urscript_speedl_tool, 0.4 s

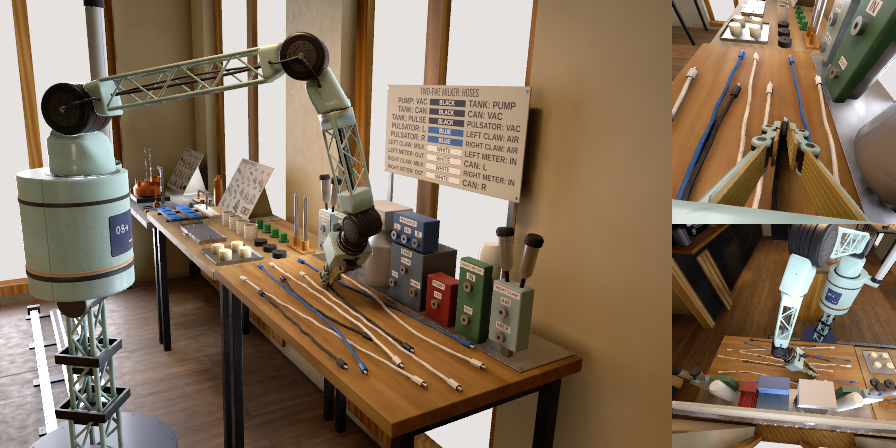R -11 611 1737, -27 71 65, 92 0 38, 14. Base. Camera 639, 1 24 97, 100 -2 0

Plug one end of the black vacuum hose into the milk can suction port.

speedl(in_tool([0.050, 0.009, -0.109, -0.18, 0.00, 0.18]), a=5)
rq_move(255)
set_base([0.000, 0.000, 0.000])
